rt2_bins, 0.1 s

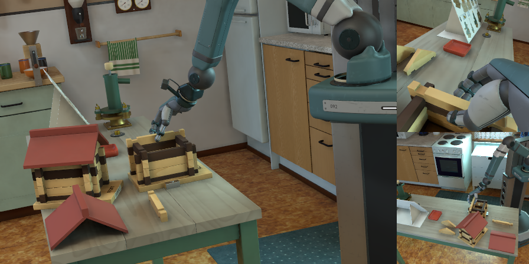R 131 -616 117, 47 -28 -84, -58 -81 -6, 23, tips 15 28 125, 24 66 125, 6 66 126. Base. Camera 1420 547 550, -76 -60 -24, -59 80 -11

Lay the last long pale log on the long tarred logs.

0 128 128 128 128 128 128 185 128 128 128 128 128 128 128 128 128 128 128 128
